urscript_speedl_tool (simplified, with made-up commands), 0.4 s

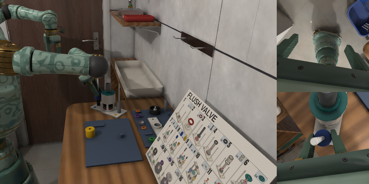R -192 512 1137, 48 87 -11, -21 -1 -98, 37. L -489 393 1398, 0 100 0, 73 0 -68, 110. Base. Camera 594, 1 40 91, 100 -3 0

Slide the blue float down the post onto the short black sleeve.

right: speedl(in_tool([-0.007, 0.000, 0.015, 0.00, 0.00, 0.00]), a=5)
right: rq_move(181)
left: speedl(in_tool([0.000, 0.000, 0.000, 0.00, 0.00, 0.00]), a=5)
left: rq_move(0)
set_base([0.000, 0.000, 0.000])
